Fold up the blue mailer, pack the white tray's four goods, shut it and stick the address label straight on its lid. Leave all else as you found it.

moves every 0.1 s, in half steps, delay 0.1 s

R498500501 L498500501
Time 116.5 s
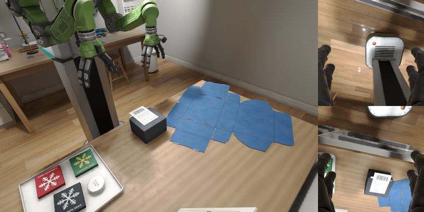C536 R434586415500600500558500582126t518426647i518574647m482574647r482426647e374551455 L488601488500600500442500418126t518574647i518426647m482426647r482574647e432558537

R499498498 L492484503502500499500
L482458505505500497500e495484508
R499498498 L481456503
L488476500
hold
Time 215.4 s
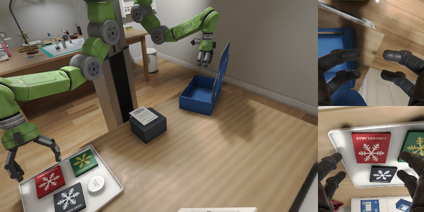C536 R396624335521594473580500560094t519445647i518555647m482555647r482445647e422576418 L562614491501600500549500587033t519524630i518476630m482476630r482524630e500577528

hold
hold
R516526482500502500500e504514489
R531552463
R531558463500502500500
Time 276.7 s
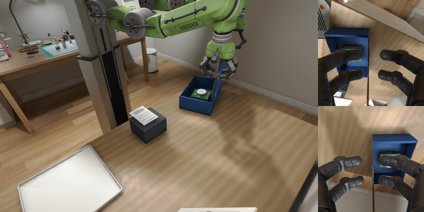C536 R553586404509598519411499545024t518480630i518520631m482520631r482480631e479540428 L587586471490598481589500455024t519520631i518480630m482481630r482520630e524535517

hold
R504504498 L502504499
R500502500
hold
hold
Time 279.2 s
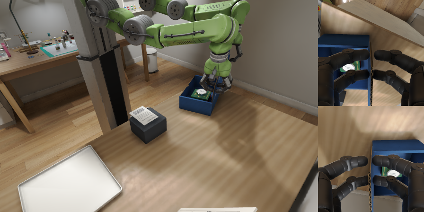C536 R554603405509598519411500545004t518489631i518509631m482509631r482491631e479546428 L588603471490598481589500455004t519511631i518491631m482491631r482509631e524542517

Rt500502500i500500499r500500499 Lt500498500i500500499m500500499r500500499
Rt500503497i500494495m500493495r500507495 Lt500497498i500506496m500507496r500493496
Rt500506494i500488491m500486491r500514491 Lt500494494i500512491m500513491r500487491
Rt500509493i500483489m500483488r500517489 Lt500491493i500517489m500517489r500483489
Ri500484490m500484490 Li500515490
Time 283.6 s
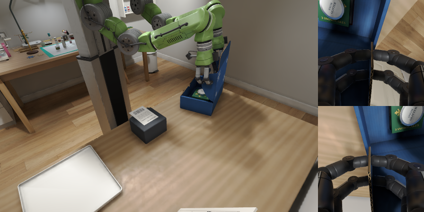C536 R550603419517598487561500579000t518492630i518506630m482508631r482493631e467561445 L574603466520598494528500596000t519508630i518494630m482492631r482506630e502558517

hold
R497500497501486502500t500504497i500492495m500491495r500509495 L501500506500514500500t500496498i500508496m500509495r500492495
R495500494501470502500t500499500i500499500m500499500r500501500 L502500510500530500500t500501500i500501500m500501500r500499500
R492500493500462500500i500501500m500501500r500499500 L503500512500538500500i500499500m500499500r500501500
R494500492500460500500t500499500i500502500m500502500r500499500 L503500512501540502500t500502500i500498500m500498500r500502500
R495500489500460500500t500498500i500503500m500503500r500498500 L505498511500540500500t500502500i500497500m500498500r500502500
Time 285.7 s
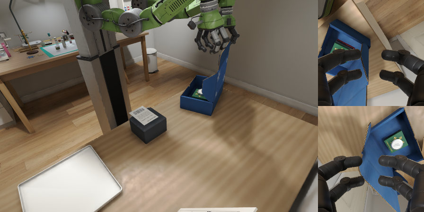C536 R551568420518598497449512585023t518480630i518519630m482519630r482481630e473542441 L583585483504599484600497505028t519522631i518478631m482478631r482522631e513546524

R545494545488464499500 L514504507507536486500
R545494545488464499500t500499500 L514504507507536486500
R545492545487464500500 L514502507507536486500
R545492545487464500500 L513502505507536486500
R548494546488464499500 L514502502507536486500
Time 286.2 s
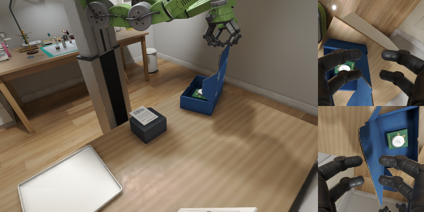C536 R562566430518598492426519564023t518481630i518519631m482520631r482481631e481537447 L587586485510599487596487475028t519522631i518478631m482478631r482522631e513545524

R544494544490466498500 L516502501508536483500
R526494528492478497500 L515500500508536483500
L513500500507536486500
L514498498507536486500
L512498497507534486500
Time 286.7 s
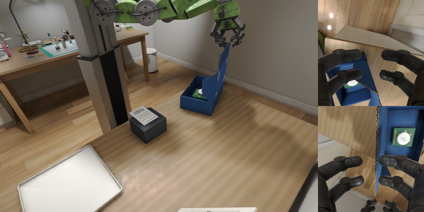C536 R571565438521597489413524544023t518480630i518520631m482520631r482481631e486534451 L592587485519597489580478444028t519522631i518478631m482478631r482522631e512546524

R497498497 L507498497505522491500
hold
hold
hold
R497520499
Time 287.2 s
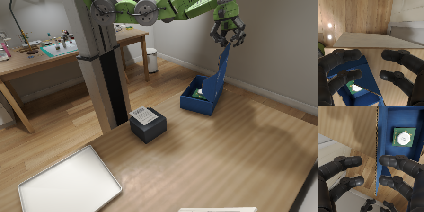C536 R571565438521597489414524544023t518480630i518520631m482520631r482481631e486534451 L595587485523597488568475431028t519522631i518478631m482478631r482522631e512546524

R496542500500502500500
R495554498
R497548497502502499500
R497530499
hold
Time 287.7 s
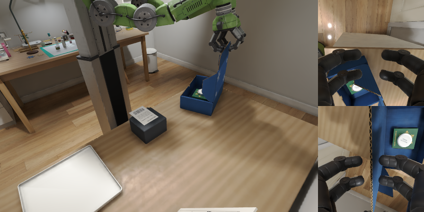C536 R571576438521597489414523546023t518480630i518520631m482520631r482481631e485539451 L595587485523597488568475431028t519522631i518478631m482478631r482522631e512546524

R496500502
Rt500503500i500497500m500497500r500503500
Rt500506500i500495500m500495500r500505500
Ri500495500m500495500r500505500
Ri500495500m500495500r500505500
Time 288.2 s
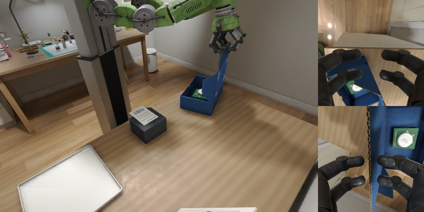C536 R571576438521597489414524546016t518485630i518516631m482517631r482484631e485540451 L595587485523597488568475431028t519522631i518478631m482478631r482522631e512546524

Rt500502501i500495500m500495500r500505500
Rt500502501i500495500m500495500r500505500
Rt500503500i500495500m500495500r500505500
Rt500504500i500495500m500495500r500505500
Rt500504500i500495500m500495500r500505500
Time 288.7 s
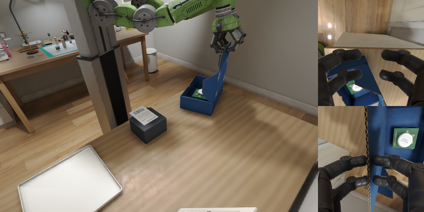C536 R571576438521597489414524546005t519489631i518509631m482509631r482491631e485540451 L595587485523597488568475431028t519522631i518478631m482478631r482522631e512546524

Rt500504500i500499500m500499500r500501500
Rt500500499i500498499m500498499r500502499
Rt500503497i500493495m500493495r500507495
Rt500505496i500489493m500489493r500512493
Rt500508495i500486491m500486491r500514491
R494498501497500497500i500487492m500487492
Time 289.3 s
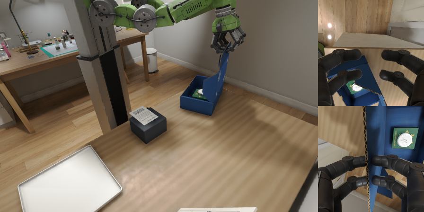C536 R571577438521597489414523546000t519491630i518508631m482508631r482492631e485540451 L595587485523597488568475431028t519522631i518478631m482478631r482522631e512546524

R480500509492500486500
R464504517486500474500t500506496
R455510521482500466500
R456514520482500466500
R461522520482500466500
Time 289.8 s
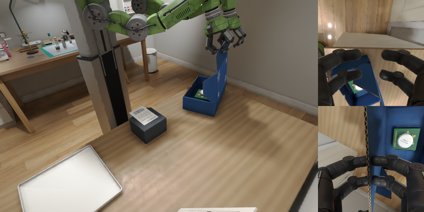C536 R567577440533593483418537544000t519492630i518507631m482507631r482493631e472551455 L595587485523597488568475431028t519522631i518478631m482478631r482522631e512546524

R465530516481500467500
R469538514481500467500
R475546512482500466500
R480554509483500468500
R484558508481500469500
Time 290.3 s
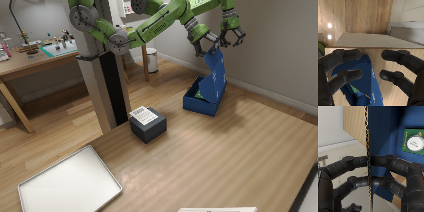C536 R558581444559575469434567535000t519492629i518506630m482507629r482492630e449566458 L594587485524596488568475431028t519522631i518478631m482478631r482522631e512546524

R490562502481500469500
R496562500483500468500
R499558498483500468500
R501552497485500472500
R500538500490500483500i500485489m500484489r500514494
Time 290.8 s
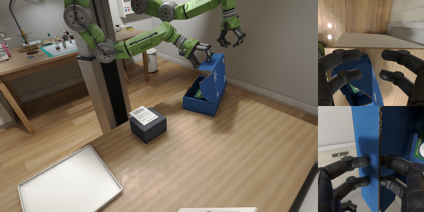C536 R556591446579544458461590521002t519491629i518509633m482509633r482491629e432574458 L595587485523597488568475431028t519522631i518478631m482478631r482522631e513546524

hold
hold
Ri500483487m500483487r500513496
R500500500500500500500
hold
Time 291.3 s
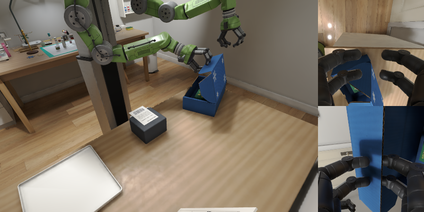C536 R556594446583535456470594517003t519491628i518510634m482510634r482491629e429575457 L594587485524597488568475431028t519522631i518478631m482478631r482522631e513546524

hold
hold
hold
R498518501503500505500t500504499i500489492m500488492r500509497 L504518476499502498500
R498524501502500508500t500501500i500497499m500497499r500502500 L508534455497504497500
